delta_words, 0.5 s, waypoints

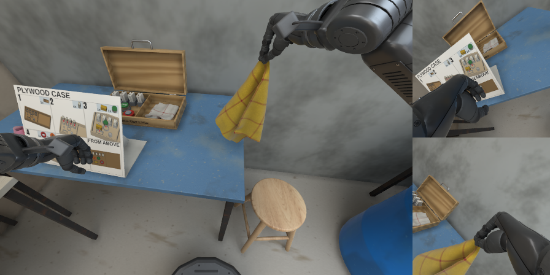R 152 161 444, -13 87 48, -22 -50 84, 0, tips 15 40 125, 23 45 124, 8 50 126, -10 43 56, -22 42 51. L -341 384 259, 0 100 0, 9 0 -100, 17, tips 15 -31 124, 21 -63 125, 4 -63 125, -13 -63 122, -28 -65 109. Base. Head 0 42. Camera 561, 0 72 69, 100 0 0

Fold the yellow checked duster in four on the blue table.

R right 0t502523491i497493497m497489494r500500500l501499501 L right 0 open 1t500501501i500500500m500499501r500500500l500500500 B500500500 E500500
